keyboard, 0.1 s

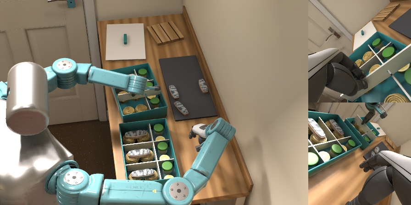R 172 1269 1014, 0 100 0, -40 0 92, 96, tips 15 -11 123, 21 105 124, 4 105 125. L -88 1298 1334, -4 98 18, 32 18 -93, 0, tips 15 -40 124, 21 -51 125, 4 -53 125. Base. Camera 1386, 0 71 70, 100 0 0

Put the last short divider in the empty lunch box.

L> s1 i3 q1 j1
